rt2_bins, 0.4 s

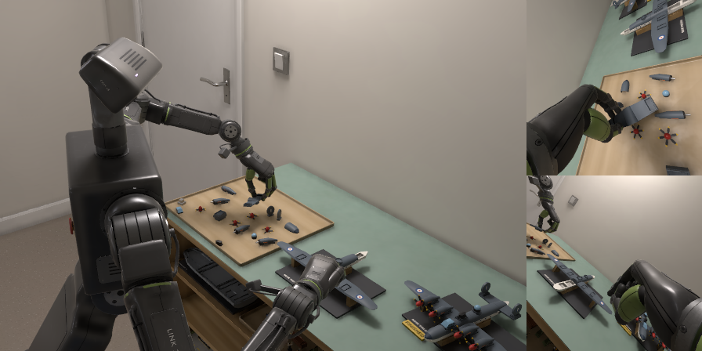R 440 -134 159, 45 47 -76, 55 53 65, 0, tips 21 44 80, 18 47 124, 6 44 74, -10 40 66, -22 38 59. L 466 418 88, -1 3 -100, -83 56 2, 15, tips 14 -30 124, 23 -60 125, 6 -60 124, -10 -43 56, -22 -42 51. Base. Camera -28 -1123 969, 28 85 -45, 95 -31 1

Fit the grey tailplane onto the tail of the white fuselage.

0 128 128 128 128 128 128 255 128 128 128 128 128 128 128 128 128 128 128 128 128 128 128 171 54 127 132 128 188 255 128 128 128 128 128 128 128 128 128 128 128 128 128 128 128 128 128 128
